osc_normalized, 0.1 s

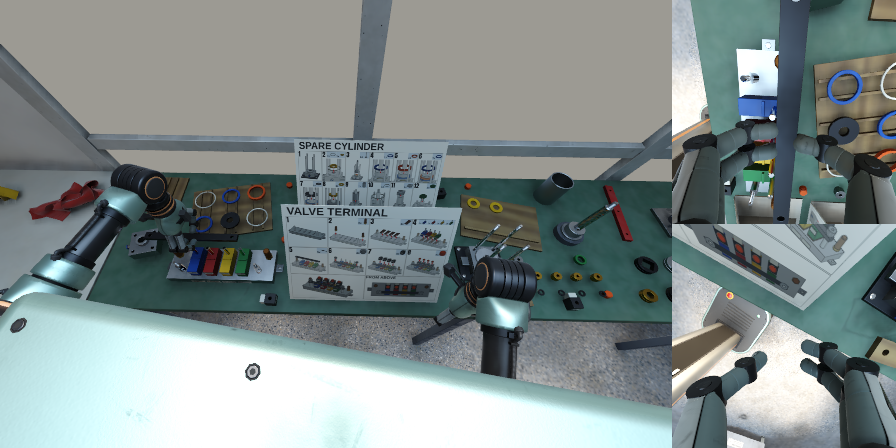R 310 -235 120, -1 1 -100, 64 -77 -1, 36, tips 0 -27 145, 12 27 147, -12 26 147. L 393 457 124, -1 0 -100, 99 14 -1, 14, tips 0 18 129, 12 -13 131, -12 -13 131. Base. Camera 123 10 788, 50 9 -86, 17 -99 0

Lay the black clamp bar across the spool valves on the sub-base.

[0.001, -0.002, -0.001, 0.000, 0.000, 0.000, 0.43, 0.000, 0.000, 0.000, 0.000, 0.000, 0.000, 0.000, 0.000, 0.000, 0.001, -0.002, 0.000, 0.000, 0.000, 0.000, 1.00, 0.000, 0.000, 0.000, 0.000, 0.000, 0.000, 0.000, 0.000, 0.000, 0.067, -0.039, 0.000]
